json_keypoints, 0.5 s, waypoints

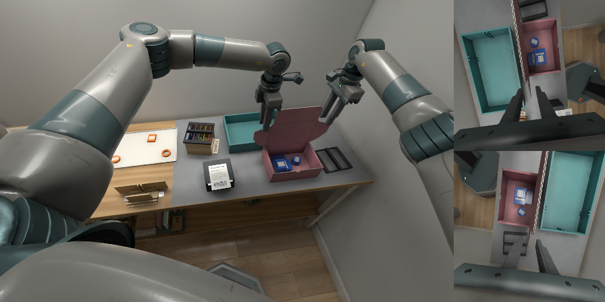R 807 -144 222, -2 3 -100, 87 49 0, 34. L 679 83 222, 2 -3 -100, -87 -49 0, 34. Base. Head 21 51. Camera 129 27 729, 58 23 -78, 36 -93 0
{"right": {"points": [808.6, -147.4, 342.1, 783.0, -157.4, 222.1, 830.3, -130.6, 222.1]}, "left": {"points": [676.9, 87.2, 341.8, 655.4, 70.2, 221.9, 702.7, 96.6, 221.8]}, "base": [0.0, 0.0, 0.000], "head": [0.369, 0.896]}

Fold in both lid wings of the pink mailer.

{"right": {"points": [807.5, -146.4, 308.3, 782.0, -156.5, 188.3, 829.3, -129.8, 188.3]}, "left": {"points": [677.4, 85.9, 307.7, 656.0, 68.8, 187.8, 703.4, 95.1, 187.8]}, "head": [0.367, 0.896]}
